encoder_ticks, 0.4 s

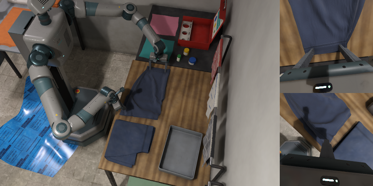R joints 60 54 -77 120 59 -72 31, 565 -226 887, 28 20 -94, 57 -82 0, 0. L joints 79 25 -104 65 89 -69 -49, 725 210 819, 0 -1 -100, -100 0 0, 108. Torso joints 764. Base. Camera 899 -1053 2436, -14 53 -84, 98 22 -2
2735,2661,1176,3416,2722,1234,2406,0,2952,2337,870,2789,3059,1259,1492,108,764,0,0,2048

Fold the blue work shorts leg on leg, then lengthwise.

2735,2660,1176,3414,2723,1234,2405,0,2964,2344,873,2805,3062,1248,1499,108,764,0,0,2048
